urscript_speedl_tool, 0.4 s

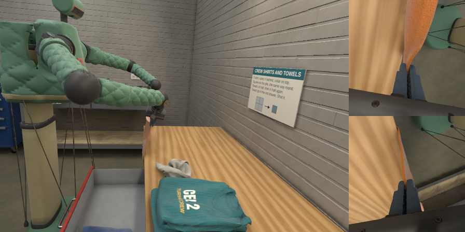R -116 373 1242, -25 86 45, -97 -21 -14, 3. L -176 380 1650, -19 97 -12, -97 -21 -14, 3. Base. Camera 1387, 2 24 97, 100 -7 0

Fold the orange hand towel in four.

speedl(in_tool([0.008, -0.147, 0.015, -0.21, 0.03, 0.11]), a=5) # right
rq_move(250) # right
speedl(in_tool([-0.002, -0.146, 0.018, -0.24, -0.01, -0.02]), a=5) # left
rq_move(254) # left
set_base([0.000, 0.000, 0.000])
